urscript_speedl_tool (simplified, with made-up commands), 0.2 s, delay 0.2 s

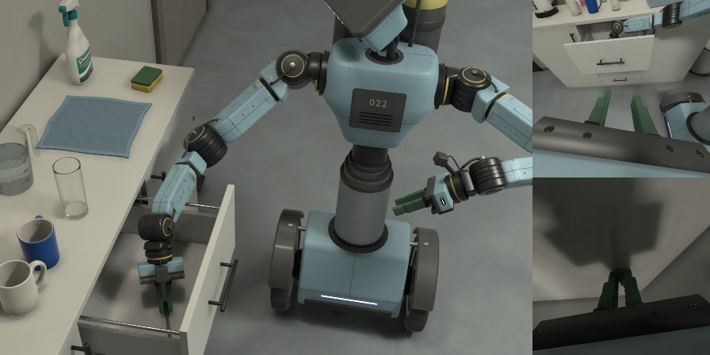R -224 1426 1150, 12 83 -54, 98 0 21, 11. L 333 1111 1201, -85 53 8, 27 30 92, 34. Camera 2023, 1 65 76, 100 -2 0

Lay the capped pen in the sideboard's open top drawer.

right: speedl(in_tool([0.011, -0.001, 0.018, 0.00, 0.00, 0.00]), a=5)
right: rq_move(255)
left: speedl(in_tool([0.000, 0.000, 0.000, 0.00, 0.00, 0.00]), a=5)
left: rq_move(176)
